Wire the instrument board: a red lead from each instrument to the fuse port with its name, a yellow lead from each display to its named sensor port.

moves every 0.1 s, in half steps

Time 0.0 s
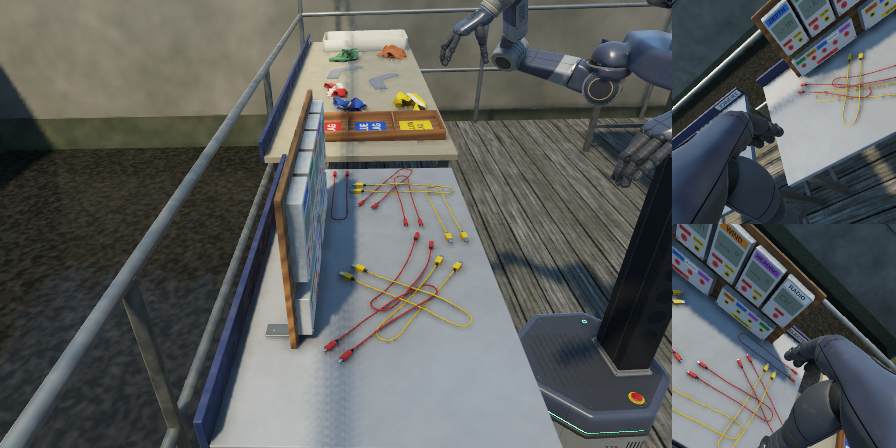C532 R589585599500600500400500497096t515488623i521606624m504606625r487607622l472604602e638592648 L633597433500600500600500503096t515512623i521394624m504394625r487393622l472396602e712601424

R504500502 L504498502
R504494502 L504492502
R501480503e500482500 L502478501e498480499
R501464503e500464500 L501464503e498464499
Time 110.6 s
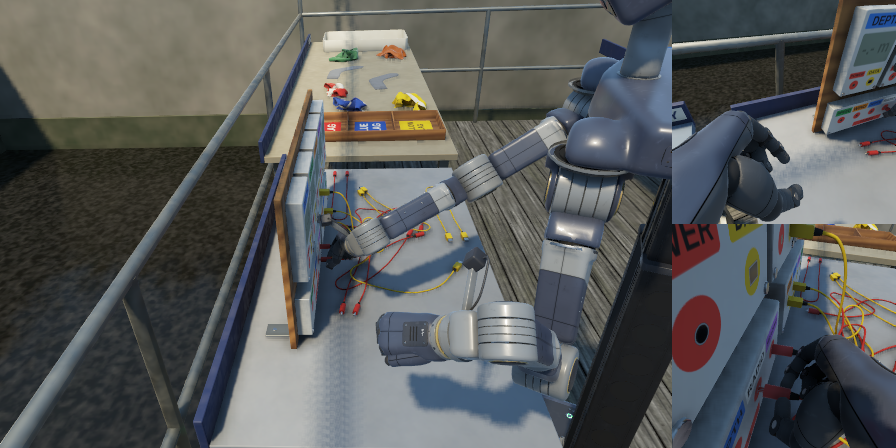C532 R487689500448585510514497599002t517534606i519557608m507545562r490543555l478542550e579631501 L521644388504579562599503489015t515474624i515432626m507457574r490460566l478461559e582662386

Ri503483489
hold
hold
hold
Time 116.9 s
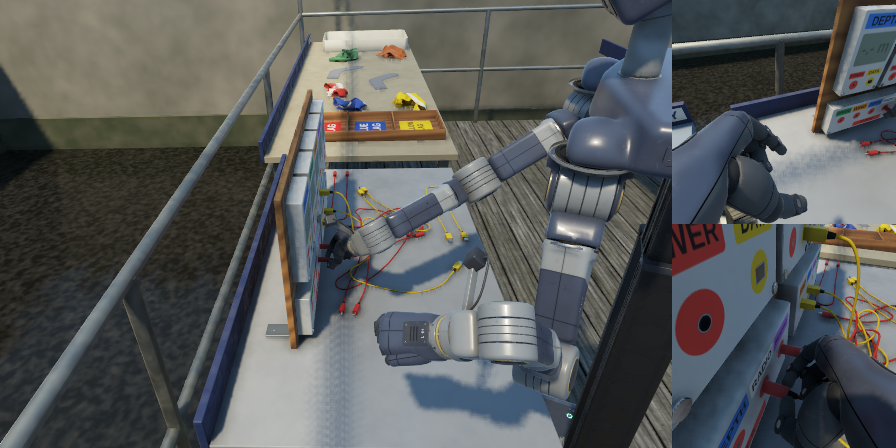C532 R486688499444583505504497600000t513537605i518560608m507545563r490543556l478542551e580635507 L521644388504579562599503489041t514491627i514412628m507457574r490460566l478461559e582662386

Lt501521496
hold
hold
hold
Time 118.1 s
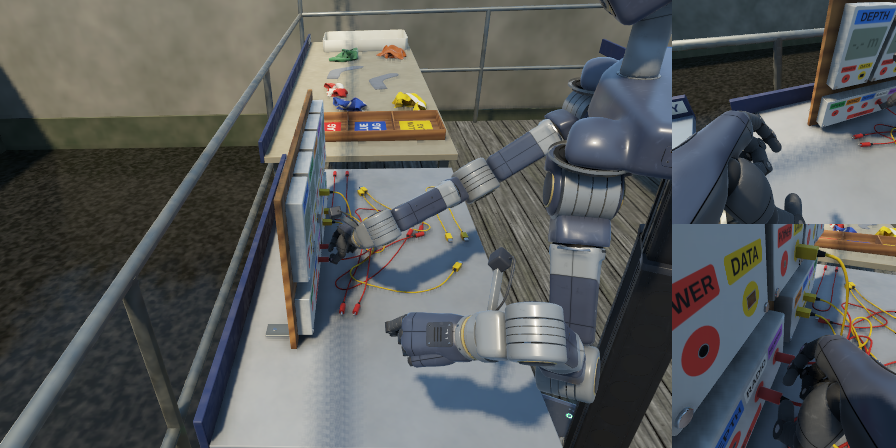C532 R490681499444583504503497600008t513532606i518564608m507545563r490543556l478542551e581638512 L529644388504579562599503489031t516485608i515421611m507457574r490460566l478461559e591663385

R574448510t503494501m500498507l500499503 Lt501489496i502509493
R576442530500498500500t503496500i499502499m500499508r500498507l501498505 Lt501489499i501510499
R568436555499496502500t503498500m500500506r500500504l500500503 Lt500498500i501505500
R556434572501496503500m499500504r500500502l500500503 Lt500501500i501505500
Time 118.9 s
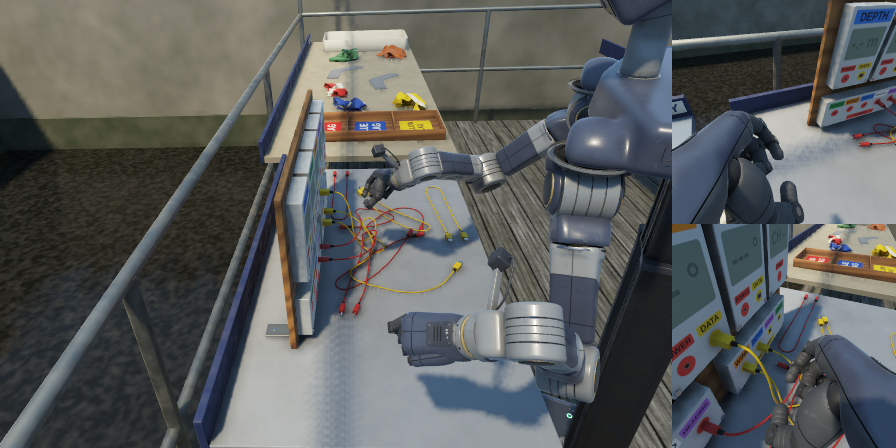C532 R513656526442582500496497600013t517527606i517568608m506543574r490541564l478540558e597648542 L529644388504579562599503489014t517474606i517434608m507457574r490460566l478461559e591663384

R522468605501496503500e547506557 Lt500497499i501505498m500500499r500500499l501500499
R516480609499494502500e551508552 Lt500500499i500502499m499500500r499500500l501500500
R514490610499494502500l500499501e555508545 Lt500494498i500505498m500500499r500500498l501500499
R518494610499494502500e557510540 Lt500499501i499497501m500500501r500500501l500500501
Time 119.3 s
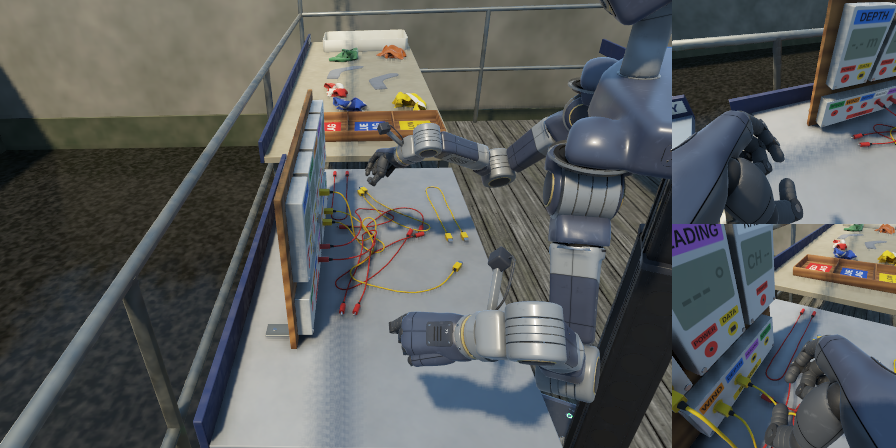C532 R516653550442581497492497600013t517527606i517568608m506543574r490541566l479539559e608650554 L529644388504579562599503489008t517471605i518438606m506457573r490460565l479461559e591663384

R525494609e559510534 Lt500500501r500500501
R537494607502496501500e562510529 Lr500500501
R545492604501496503500e566510524
R553492599501496503500e566512518
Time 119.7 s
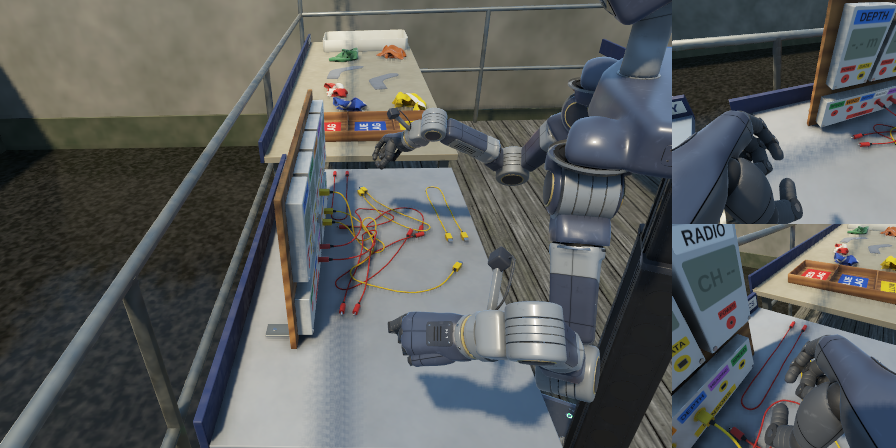C532 R524651573441580496488497599013t517527606i517568608m506543574r490541566l479539560e622652560 L529644388504579562599503489012t517472606i517434608m506457574r490460566l479461560e591663384

R562492594499496502500e566512513
R565492591500496500500e563510510
R569490588500496500500e560508506
R576490582499496502500e561508500
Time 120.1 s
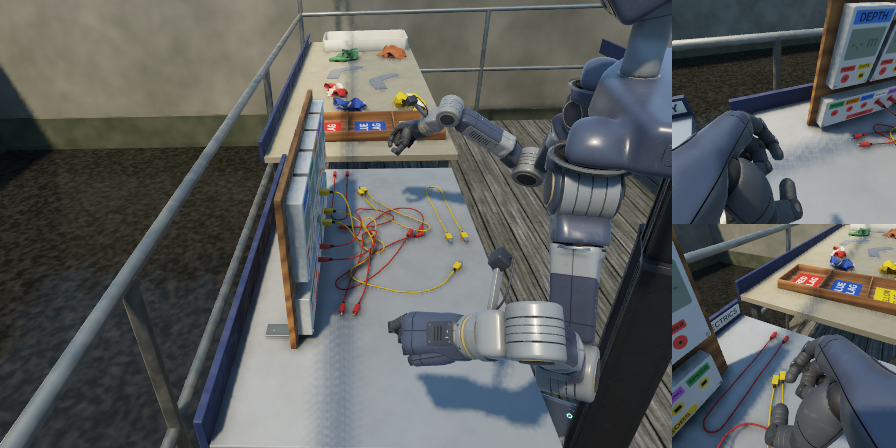C532 R538650593441580493485497599013t517527606i517568608m506543574r490541566l479539560e636654562 L529644388504579562599503489012t517472606i517434608m506457574r490460566l479461560e591663384

R583490577499496502500e561508496
R589488566502496501500e560508493
R596488556502496501500e559508488
R602488546499496502500
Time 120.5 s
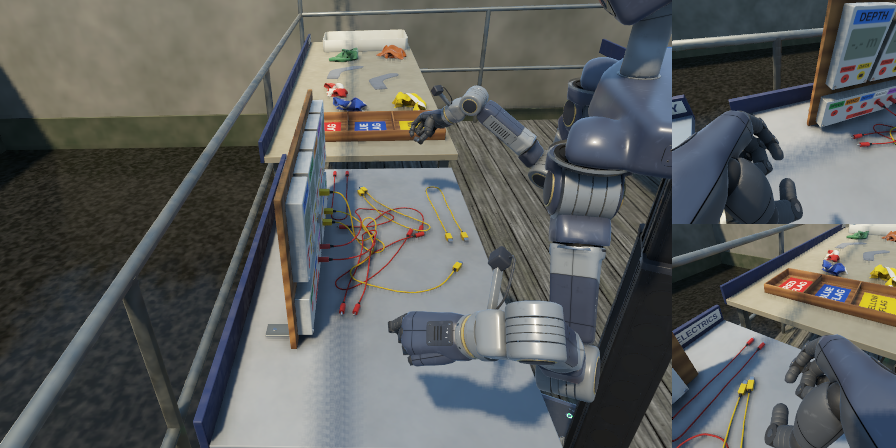C532 R558647607440579492482496598013t517527606i517568608m506543574r490541566l479539560e649656561 L529644388504579562599503489012t517472606i517434608m506457574r490460566l479461560e591663384

R605488534499494502500
R609490525499494502500
R607490520500494500500
R593490516500496500500e542502479
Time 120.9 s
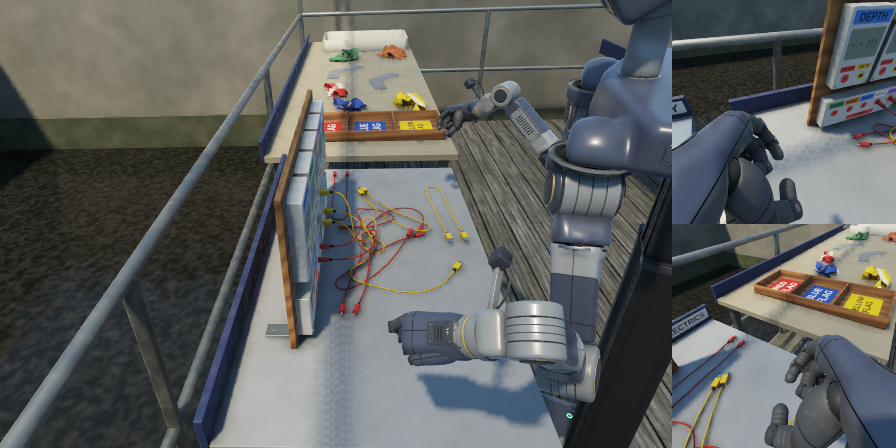C532 R581645612439579489478496597013t517527606i517568608m506543574r490541566l479539560e660659554 L529644388504579561599503489012t517472606i517434608m506457574r490460566l479461560e591663384

R578492512500496500500
R545494506
R516498503
hold
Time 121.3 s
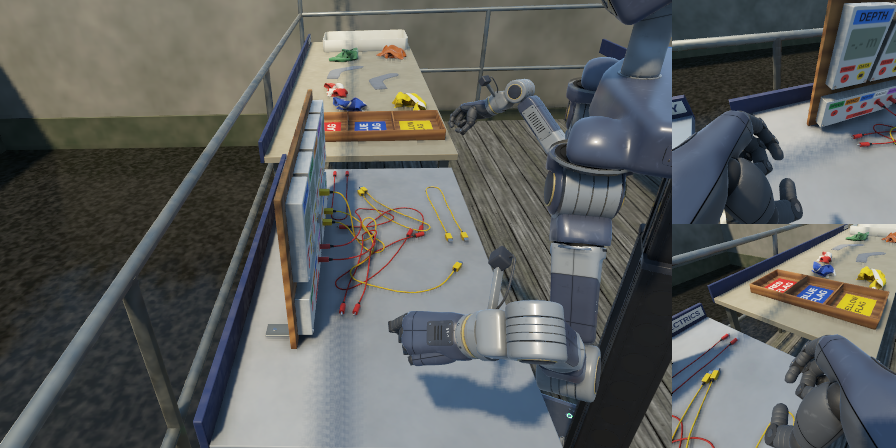C532 R589644613439579488476496597013t517527606i517568608m506543574r490541566l479539560e665659551 L529644388504579561599503489012t517472606i517434608m506457574r490460566l479461560e591663384

hold
R501498498
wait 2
L502500496
hold
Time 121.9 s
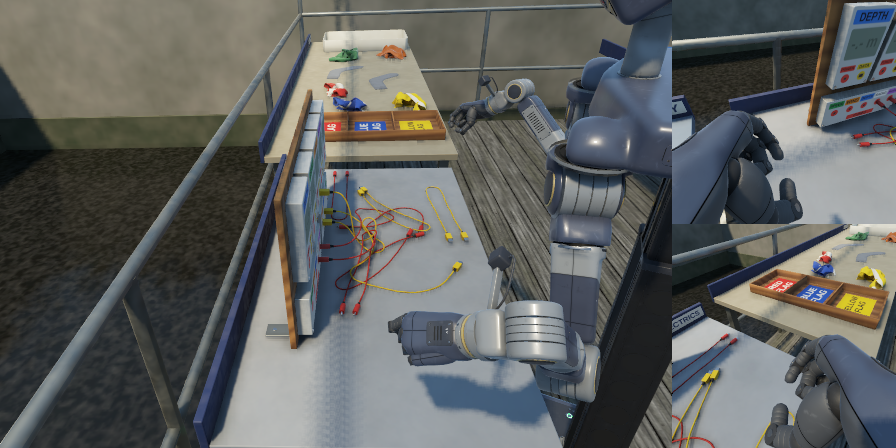C532 R589644613439579488477496597013t517527606i517568608m506543574r490541566l479539560e665659552 L529644388504579561599503489012t517472606i517434608m506457574r490460566l479461560e591663384

hold
hold
B500499501
B501493503
B502485507
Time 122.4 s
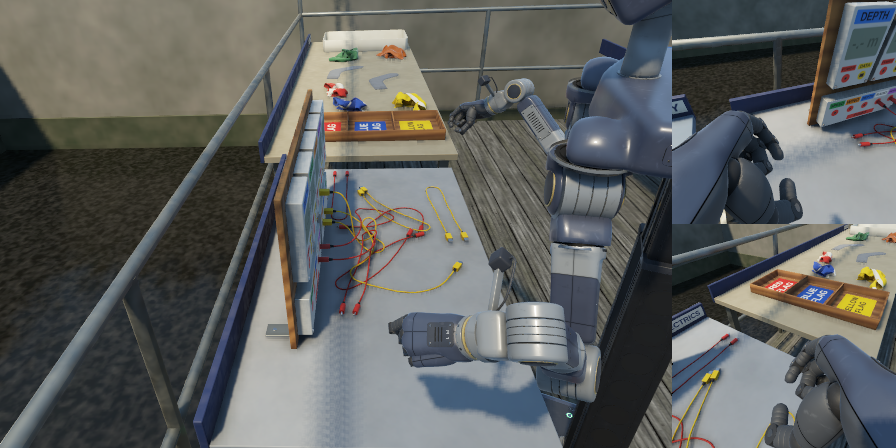C532 R588644614440579488476496597013t517527606i517568608m506543574r490541566l479539560e665659553 L529644388504579562599503489012t517472606i517434608m506457574r490460566l479461560e592662385

B504477511
B505470514
B506462517
B507456521
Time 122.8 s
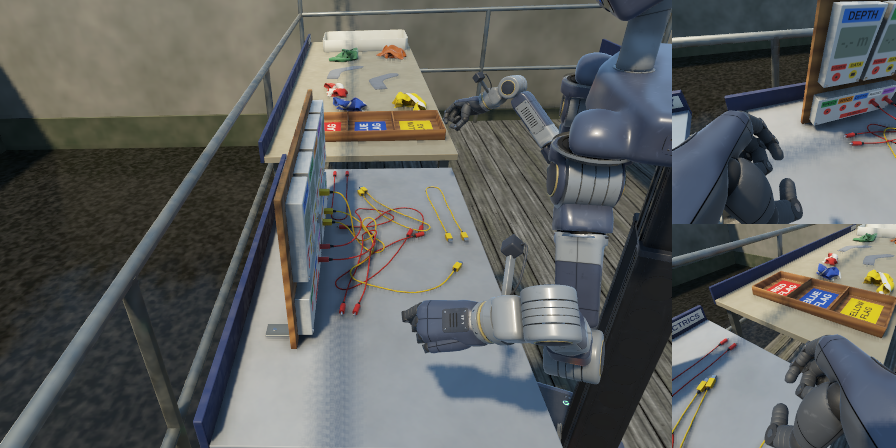C532 R586644624440579486472496596013t517527606i517568608m506543574r490541566l479539560e665659566 L536644396502579562600503493012t517472606i517434608m506457574r490460566l479461560e599663396

B508450524
B509445526
B510440528
B510437530
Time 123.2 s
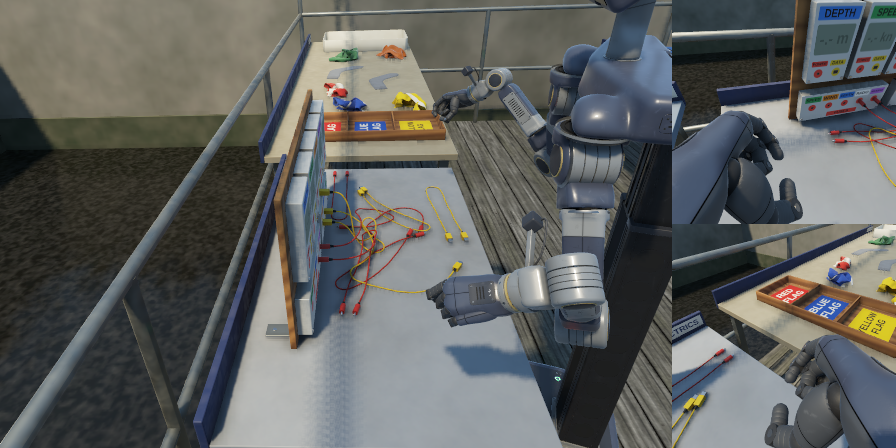C532 R580644642441579481465496594013t517527606i517568608m506543574r490541566l479539560e663659591 L548644411497579562600503501012t517472606i517434608m506457574r490460566l479461560e611662416

B511434531
B512432532
B512431533
B512432533
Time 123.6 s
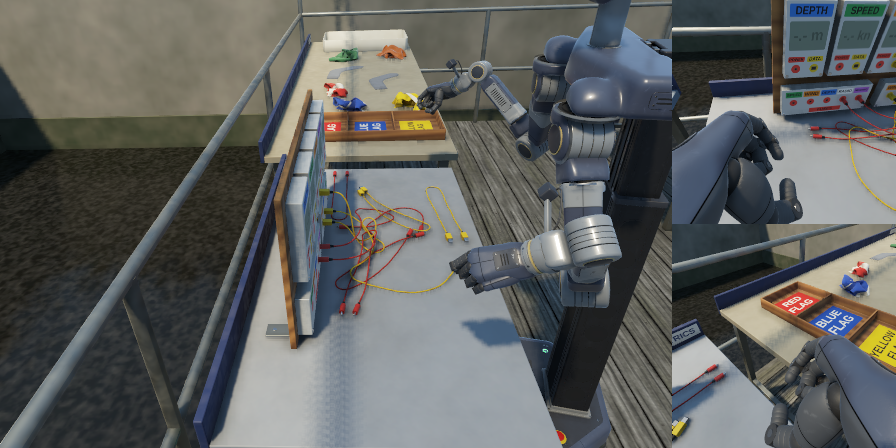C532 R570644665443579475456496590013t517527606i517568608m506543574r490541566l479539560e658659621 L562644432491579561599503511012t517472606i517434608m506457574r490460566l479461560e623662442

B511433532
B511435531
B510437529
B510441527
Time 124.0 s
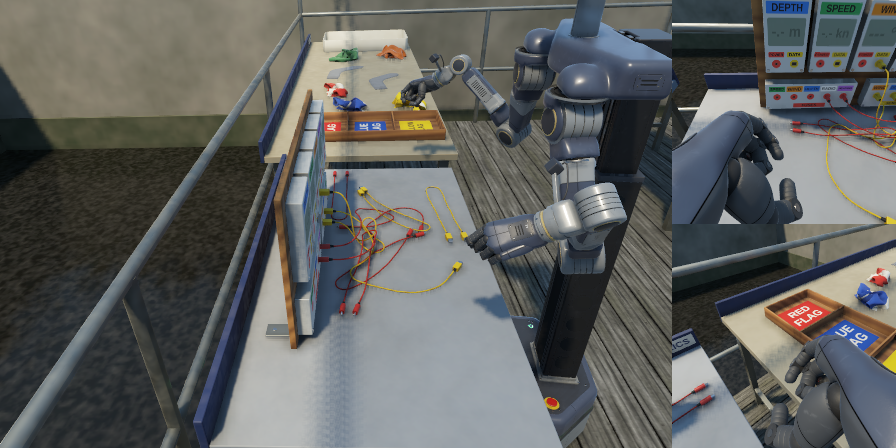C532 R559644686446579470447496585013t517527606i517568608m506543574r490541566l479539560e650659651 L573644453485579560598503520012t517472606i517434608m506457574r490460566l479461560e633663469

B509446526
B508452523
R502496496500500500500 B507458520
R502496494 B506464517
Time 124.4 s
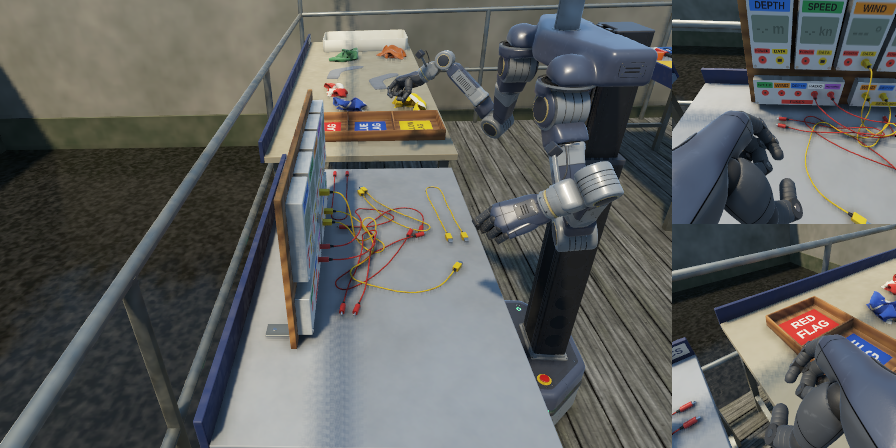C532 R549644701448579466441497581013t517527606i517568608m506543574r490541566l479539560e643659672 L579644470481579558596503527012t517472606i517434608m506457574r490460566l479461560e638663489

B504471514
B503479510
B502488506
B501495502
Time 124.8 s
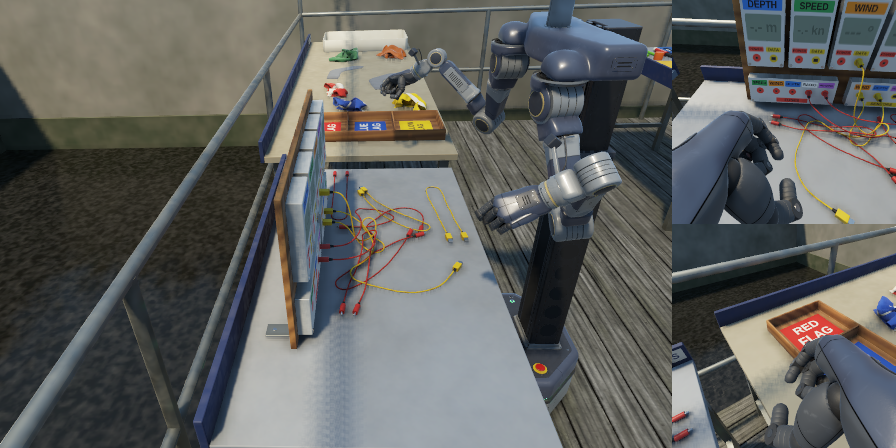C532 R544644707450579464439497579013t517527606i517568608m506543574r490541566l479539560e639659682 L582644477479579558595503530012t517472606i517434608m506457574r490460566l479461560e640662499

hold
hold
hold
hold
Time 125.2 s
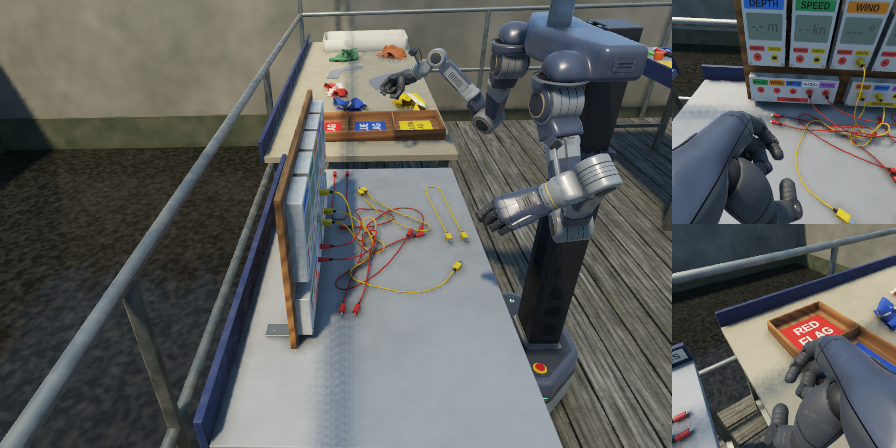C532 R544644706450579464439497579013t517527606i517568608m506543574r490541566l479539560e639659682 L582644476479579558595503530012t517472606i517434608m506457574r490460566l479461560e640662499

hold
hold
hold
hold
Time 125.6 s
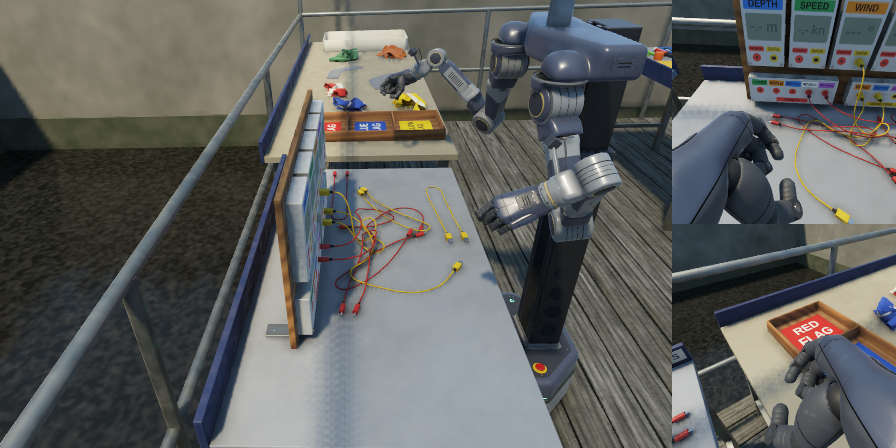C532 R544644707450579464439497579013t517527606i517568608m506543574r490541566l479539560e639659682 L582644477479579558595503530012t517472606i517434608m506457574r490460566l479461560e640662499

L471504492500492500500
L435508485498482499500
L411512484498476499500
L402512486498474499500
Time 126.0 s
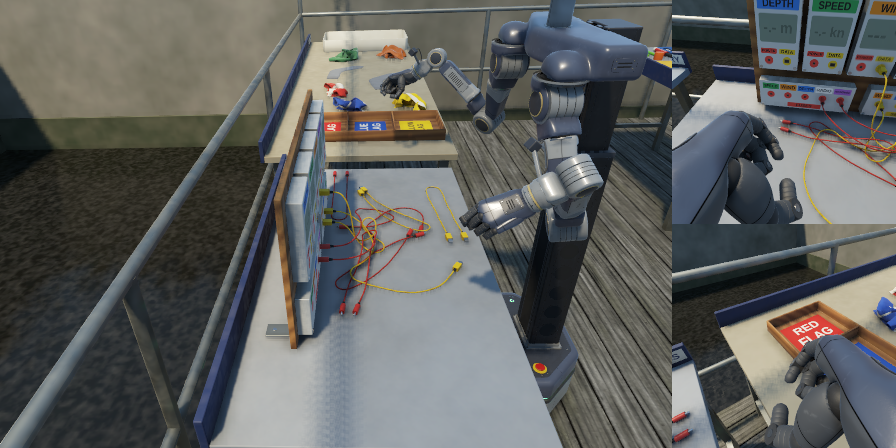C532 R544644707450579464439497579013t517527606i517568608m506543574r490541566l479539560e639659682 L569646474473579555591503540012t517472606i517434608m506457574r490460566l479461560e636663499

L396514499498472499500
L398514515497472501500e476508511
L405510538497472501500e479510519
L413510556497474501500
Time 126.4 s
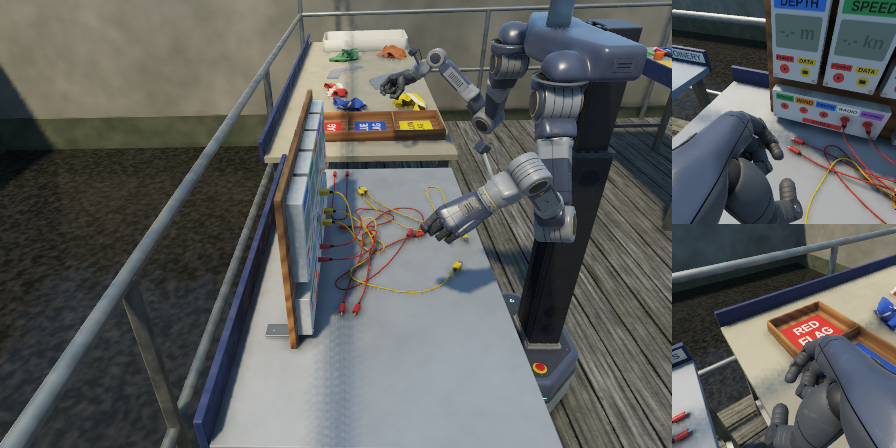C532 R544644707450579464439497579013t517527606i517568608m506543574r490541566l479539560e639659682 L547649477464580548582503558012t517472606i517434608m506457574r490460566l479461560e631664501

L421508573497478501500
L430508583498480499500
L437506591498482499500
L441506592498484499500
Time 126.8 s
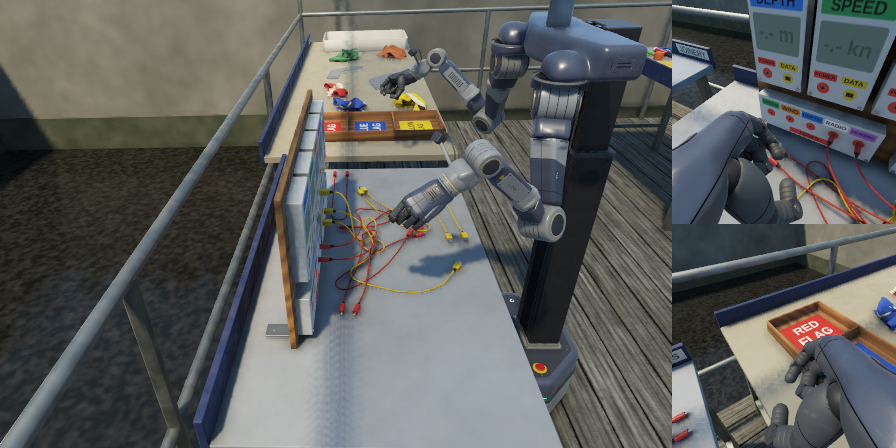C532 R544644707450579464439497579013t517527606i517568608m506543574r490541566l479539560e639659682 L530651494458581541572503569012t517472606i517434608m506457574r490460566l479461560e625666506

L445506592500482500500
L451508594500482500500e466498509
L459506600497482501500e461494505
L469504604498480499500
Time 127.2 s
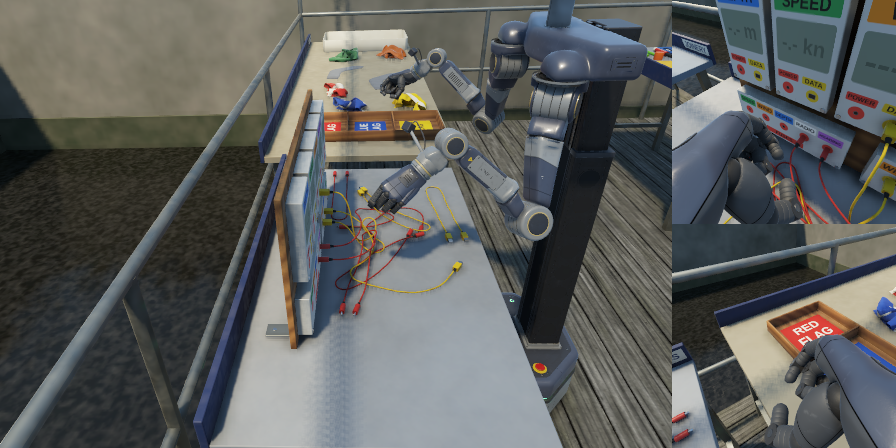C532 R544644707450579464439497579013t517527606i517568608m506543574r490541566l479539560e639659682 L519653515453582534563504578012t517472606i517434608m506457574r490460566l479461560e617666508

L480502607500478500500
L489500606500478500500
L497502608500476500500e428480521
L501508609498476499500
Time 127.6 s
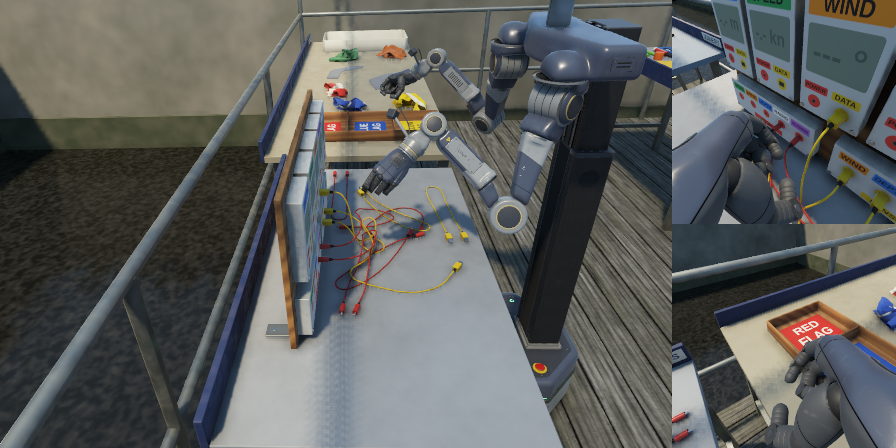C532 R544644707450579464439497579013t517527606i517568608m506543574r490541566l479539560e639659682 L515653539449582525549504587012t517472606i517434608m506457574r490460566l479461560e603663513

L501522605499474497500
L499540600501472498500
L494562585501472498500
L491580568501472498500e473490554
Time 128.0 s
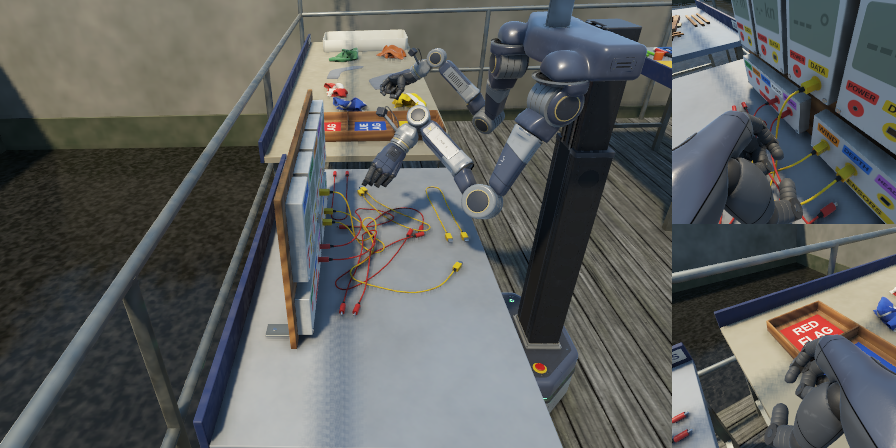C532 R544644707450579464439497579013t517527606i517568608m506543574r490541566l479539560e639659682 L514662560446583513529504595012t517472606i517434608m506457574r490460566l479461560e591660525

L488592549501472498500e480492546
L484598537501474498500e486494544
L477594527501480498500
L474584519501484498500
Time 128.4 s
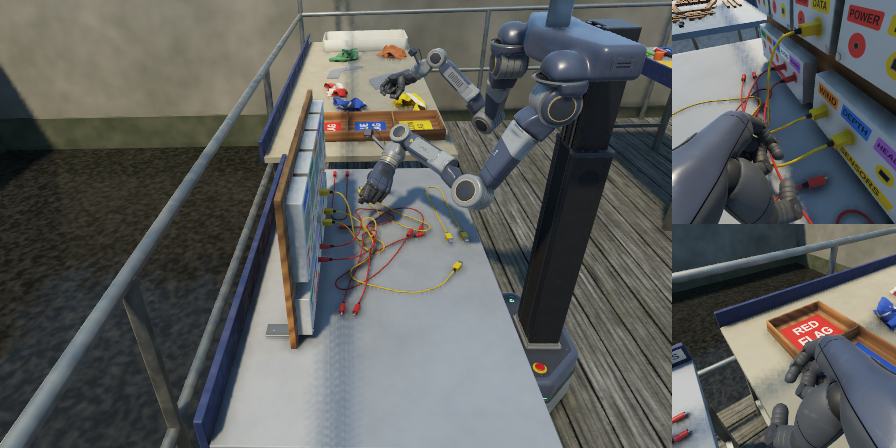C532 R544644707450579464439497579013t517527606i517568608m506543574r490541566l479539560e639659682 L510683569445584502511504599012t517472606i517434608m506457574r490460566l479461560e587658535

L476566509
L480544502
L487522499
hold
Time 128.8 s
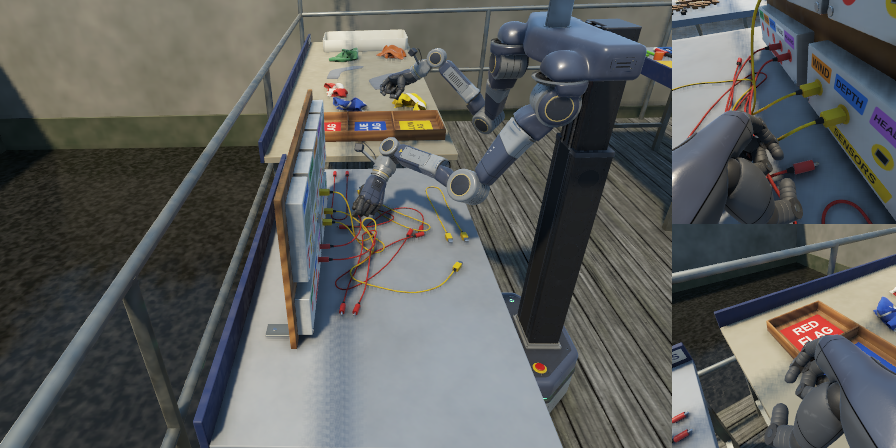C532 R544644707450579464439497579013t517527606i517568608m506543574r490541566l479539560e639659682 L505694570446584501507504600012t517472606i517434608m506457574r490460566l479461560e586657539

hold
hold
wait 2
L502498496
L500498496
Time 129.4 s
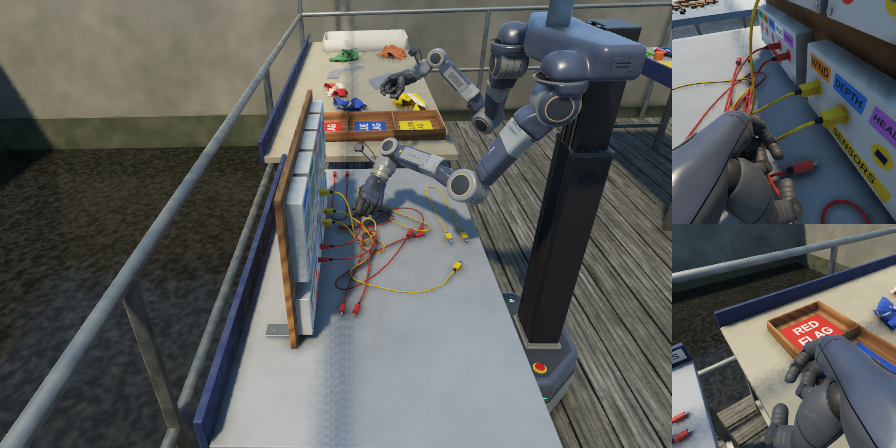C532 R544644707450579464439497579013t517527606i517568608m506543574r490541566l479539560e639659682 L505694570446584501507504600012t517472606i517434608m506457574r490460566l479461560e586657539

hold
hold
hold
L490516498499502497500
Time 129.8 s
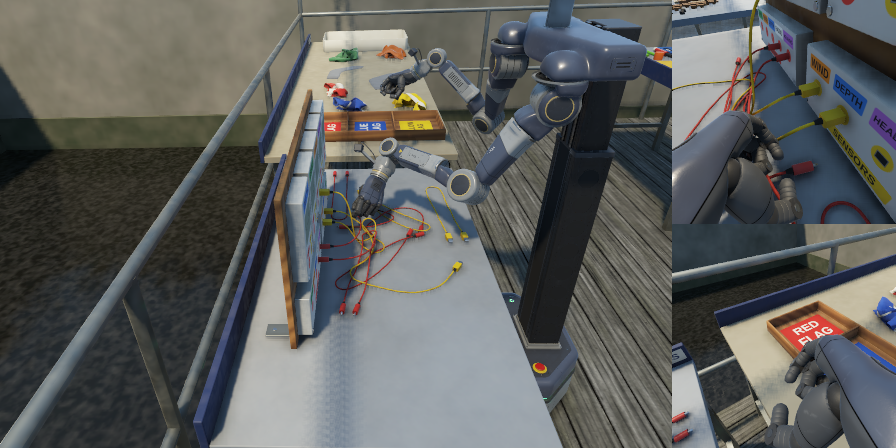C532 R544644707450579464439497579013t517527606i517568608m506543574r490541566l479539560e639659682 L505694570446584501507504600012t517472606i517434608m506457574r490460566l479461560e585657539

L477532497499506493500
L475534498499508491500
L480530496501506492500
L488520488
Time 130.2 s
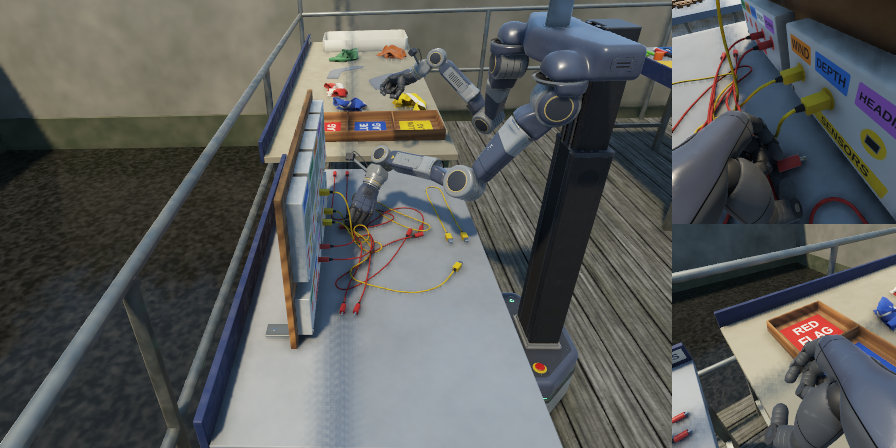C532 R544644707450579464439497579013t517527606i517568608m506543574r490541566l479539560e639659682 L500701570451587503512504599012t517472606i517434608m506457574r490460566l479461560e583655541

L493508480501502498500
L499508478
L501516483
L502520490
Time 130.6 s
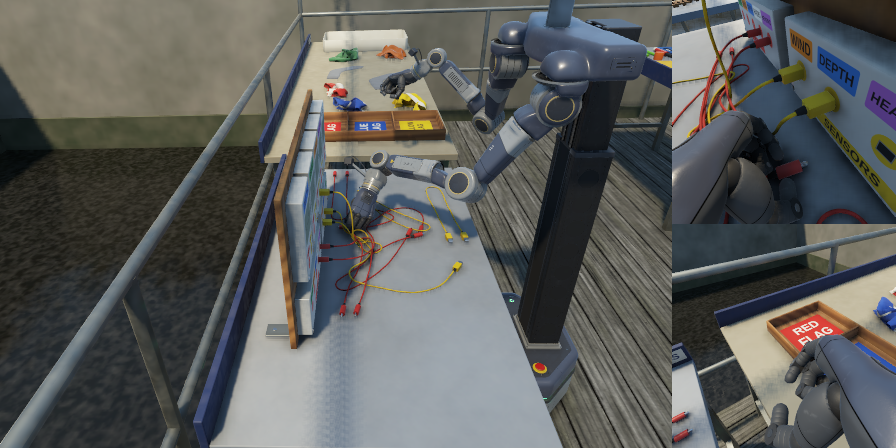C532 R544644707450579464439497579013t517527606i517568608m506543574r490541566l479539560e639659682 L499704566452587503512504599012t517472606i517434608m506457574r490460566l479461560e584655539

L502522494
L503514497
hold
hold
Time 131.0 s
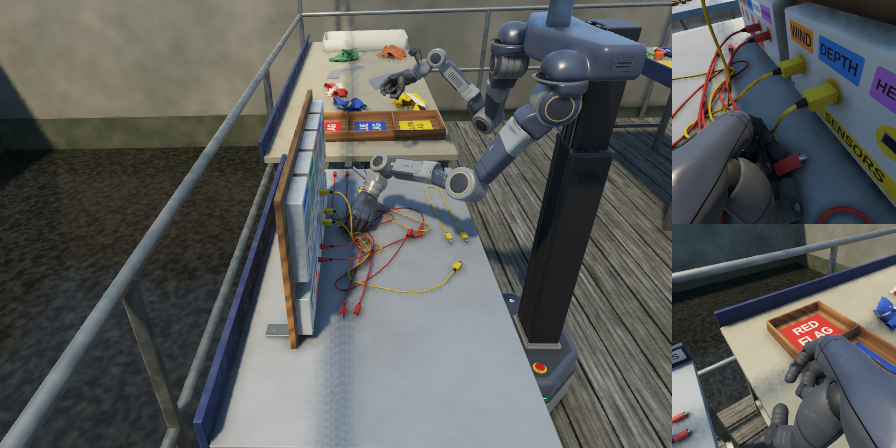C532 R544644707450579464439497579013t517527606i517568608m506543574r490541566l479539560e639659682 L499706566451587503512504599011t518472606i517434608m506457574r490460566l479461560e584655539

Lt500496500i501504500
Li501505500
Lt500496500
Li500505500
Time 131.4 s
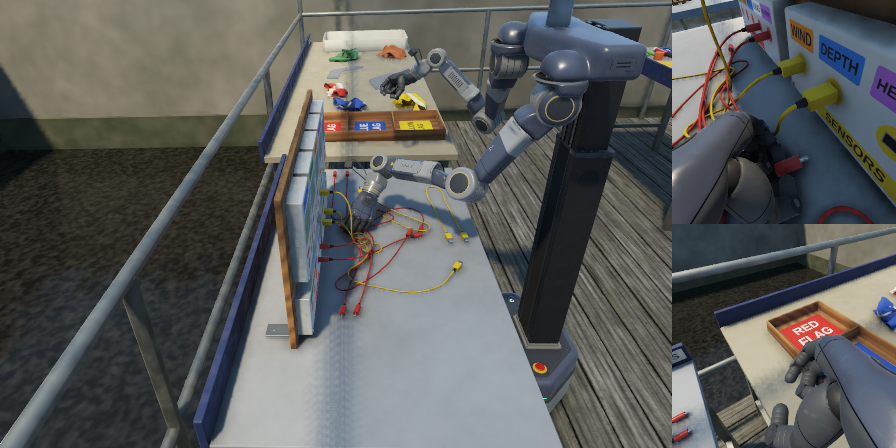C532 R544644707450579464439497579013t517527606i517568608m506543574r490541566l479539560e639659682 L499706566451587503512504599005t518468606i518439608m506457574r490460566l479461560e584655539

Lt499498500i499499500
Lt499498500
Lt500497500
Lt500497500
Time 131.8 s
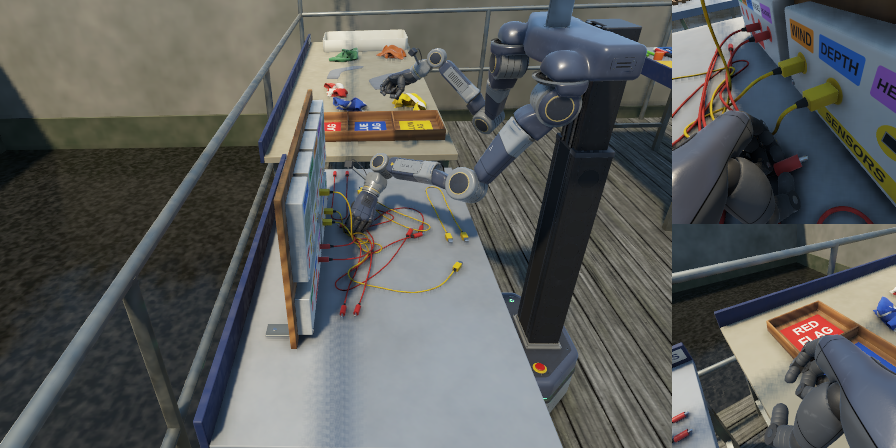C532 R544644707450579464439497579013t517527606i517568608m506543574r490541566l479539560e639659682 L499706566451587503512504599003t518465606i518438608m506457574r490460566l479461560e584655539

hold
Lt499500499i500502499
Lt500494496i502509496m500500498r500500498l500500498
Lt501488493i503514493m500500497r500500497
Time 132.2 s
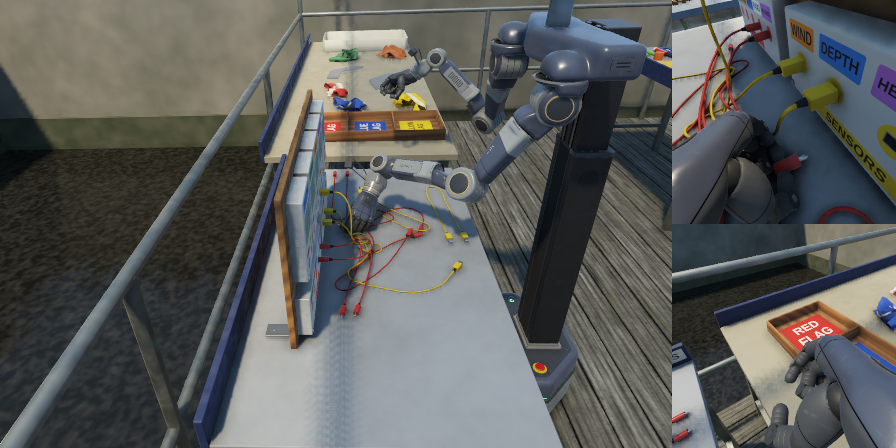C532 R544644707450579464439497579013t517527606i517568608m506543574r490541566l479539560e639659682 L499706566452587503512504599001t518464605i519440607m506457573r490460565l478461559e584656539

L505498498t502485492i503514492m500500497r500500497l501500497
L519486495i502514493m500500497r500500497
L540470493t501487494i500512494m500500497r500500497l501499497e519514476
L565458491t501492496i498508496m500500497r500500497e534524467
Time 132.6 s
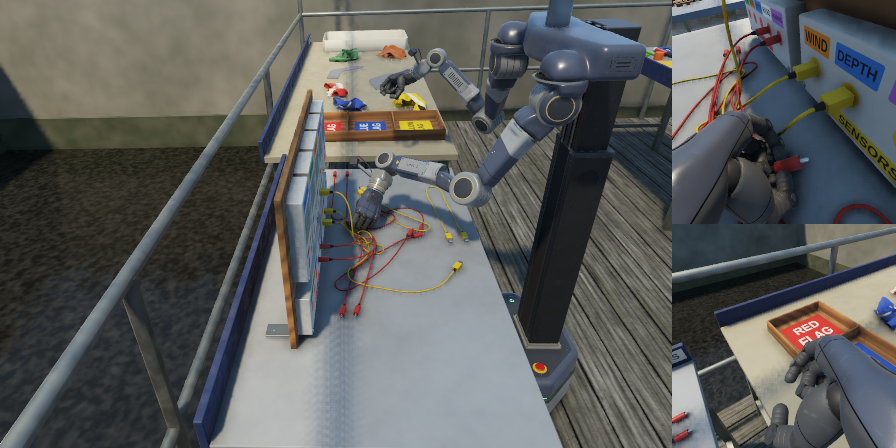C532 R544644707450579464439497579013t517527606i517568608m506543574r490541566l479539560e639659682 L505702565452587503512503599000t518463605i519440607m506457569r490460561l479460555e587658536

L583450490t501493498i499507497m500500497r500500497l500500498
L574430484499496502500t501491496i502509496m500500497r500499497l500500498
L554410480499492502500t501489495i502511495m500500497l500500498
L531400478501488503500t502487493i502513493m500500497r500499498l500499498
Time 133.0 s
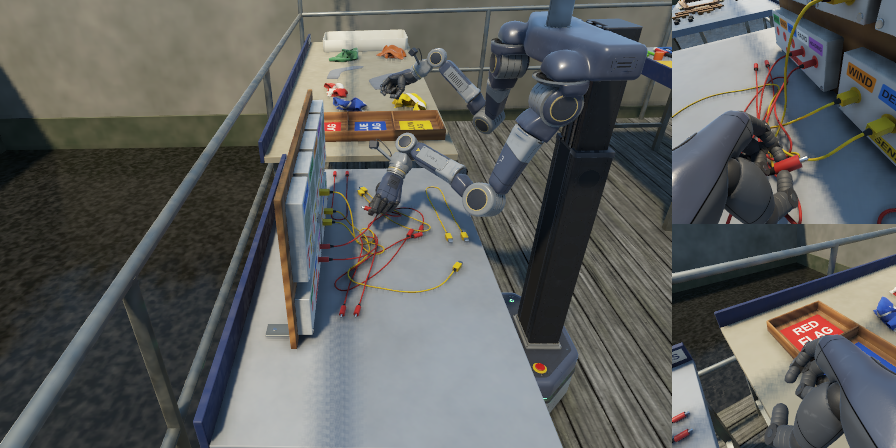C532 R544644707450579464439497579013t517527606i517568608m506543574r490541566l479539560e639659682 L519686562451587501509503600000t517463606i519440608m506457565r490459558l479460553e595663531

L512396477500488504500t502486492i502514492m500499498
L500404480500490504500t502484491i502516491r499499498l500499499e488494532
L495418481501490503500i503515491m500499499l500499499e510506563
L493426482499490502500m500499499r500499499e512504575
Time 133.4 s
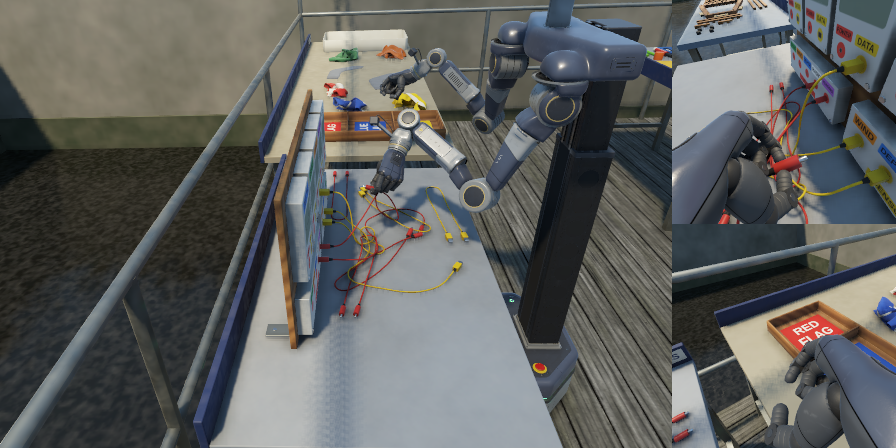C532 R544644707450579464439497579013t517527606i517568608m506543574r490541566l479539560e639659682 L519666557449586498501503600000t517463605i518441607m506456563r490458556l478458551e594662537

L473426482498490504500r500498499e483484565
L448428480498488504500e457466549
L426460486e455460544
L415496494e462464532
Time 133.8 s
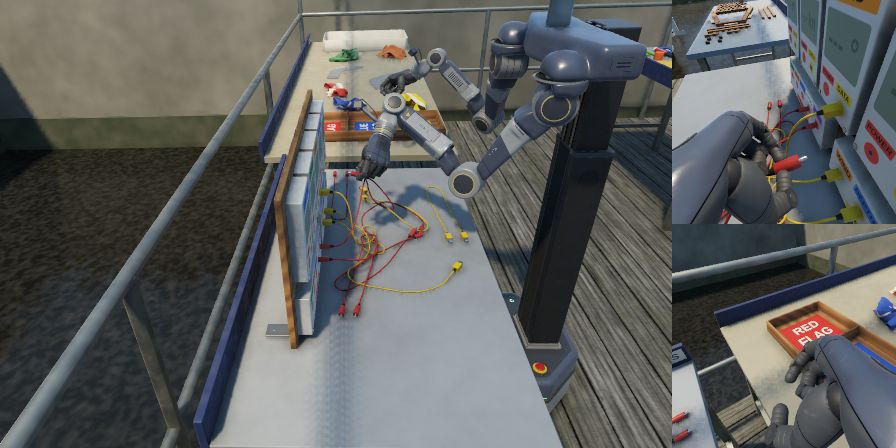C532 R544644707450579464439497579013t517527606i517568608m506543574r490541566l479539560e639659682 L506655554448585494494503600000t517463605i518441607m506455563r490457556l478458551e587656549

L431514499
L452514499501498503500
L475508498
hold
